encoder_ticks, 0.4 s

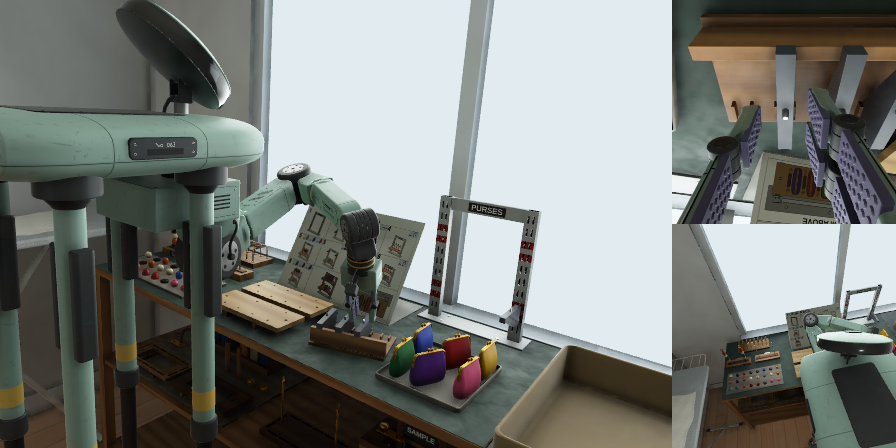R joints -14 108 81 135 84 98 41, 486 -251 872, 32 10 -94, -30 95 0, 34. Torso joints 599. Base. Camera -483 -876 1354, 78 58 -23, 61 -79 6
1891,3280,2973,3584,3004,3164,2520,34,599,0,0,2048

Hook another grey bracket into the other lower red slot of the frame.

1869,3254,3037,3588,3076,3135,2541,34,599,0,0,2048
